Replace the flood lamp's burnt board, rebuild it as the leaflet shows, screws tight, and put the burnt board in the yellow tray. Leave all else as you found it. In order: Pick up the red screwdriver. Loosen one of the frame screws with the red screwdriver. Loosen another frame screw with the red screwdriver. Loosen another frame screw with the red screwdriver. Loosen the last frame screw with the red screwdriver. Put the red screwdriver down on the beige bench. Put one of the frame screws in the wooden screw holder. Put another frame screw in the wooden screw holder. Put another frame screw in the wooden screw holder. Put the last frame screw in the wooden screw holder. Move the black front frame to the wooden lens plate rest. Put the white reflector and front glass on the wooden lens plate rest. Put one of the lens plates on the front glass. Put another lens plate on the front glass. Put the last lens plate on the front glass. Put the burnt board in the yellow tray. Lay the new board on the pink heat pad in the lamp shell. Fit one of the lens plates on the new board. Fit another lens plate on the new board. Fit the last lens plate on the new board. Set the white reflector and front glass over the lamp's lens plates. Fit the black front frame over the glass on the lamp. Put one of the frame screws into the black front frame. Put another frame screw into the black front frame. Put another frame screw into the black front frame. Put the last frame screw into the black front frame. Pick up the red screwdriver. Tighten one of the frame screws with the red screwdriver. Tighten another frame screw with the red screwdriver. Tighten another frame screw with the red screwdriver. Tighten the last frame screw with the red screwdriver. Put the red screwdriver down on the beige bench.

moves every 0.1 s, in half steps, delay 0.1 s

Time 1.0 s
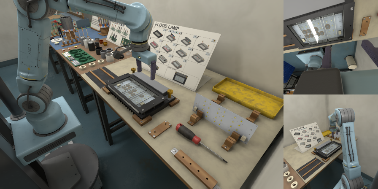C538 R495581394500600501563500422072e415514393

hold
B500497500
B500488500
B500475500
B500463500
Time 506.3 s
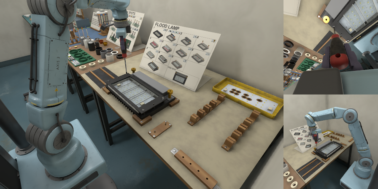C538 R473573447500600500505500400031e437515374

R506502500500536500500
R511502500502566501500
R511502498502582501500
R511502498500584500500
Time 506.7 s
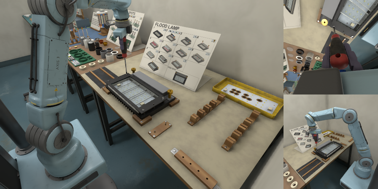C538 R474573446500600500470500405031e436515375

R510502495500584500500
R508502495500578500500
R506502496500550500500
hold
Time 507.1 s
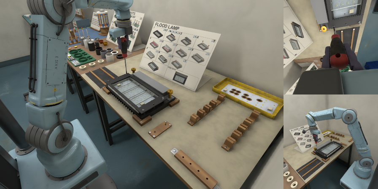C538 R476573445500600500422500438031e435516376

hold
hold
R501502496501534498500
R505502491501570498500
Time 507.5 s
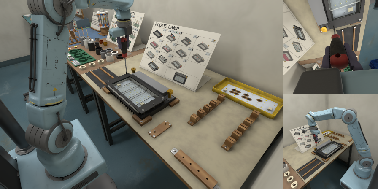C538 R477573445499600500418499443031e435516377

R506504489500580500500
R503504491500576500500
R500502494500548500500
hold
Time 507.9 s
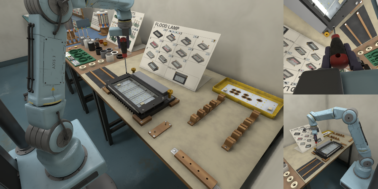C538 R478573443500600500400500496031e433515376

R500502500500502500500
hold
hold
R500502496500534500500
R500502489500568500500
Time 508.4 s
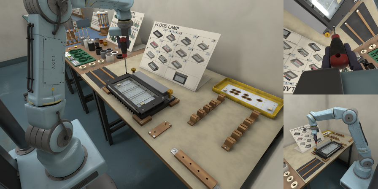C538 R477573443500600500400500499031e432515376

R498502489500580500500
R497502490500576500500
R498502495500546500500
hold
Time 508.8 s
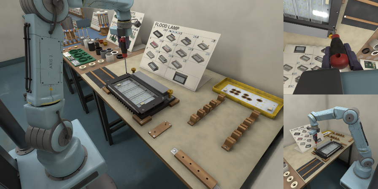C538 R477573441500600500415500552031e430514376

R500502500500502500500
hold
hold
R502502501500492500500
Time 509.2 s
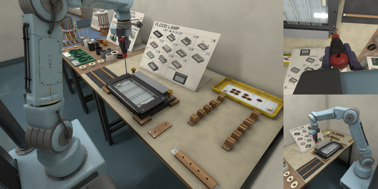C538 R477573441500600500418500558031e430514376

R501502503500484500500
R501496503
R499490502500488500500
R502492505500456500500
